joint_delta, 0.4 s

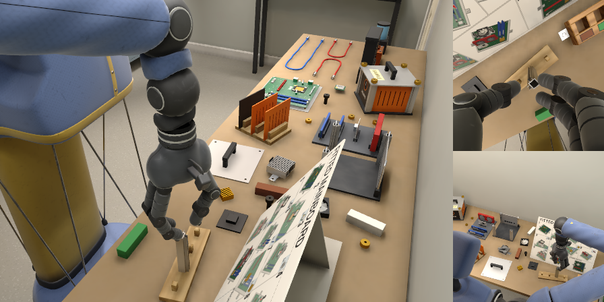R joints 126 54 -127 131 -73 11 -71, 579 -321 145, 1 -1 -100, -60 -80 0, 23, tips 0 -23 176, 15 22 178, -15 22 178. Torso joints 648. Base. Camera 836 -772 662, -30 76 -57, 93 37 1

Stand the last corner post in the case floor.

R502499490498503503496501t500500500i500500500m500501500 B500500500
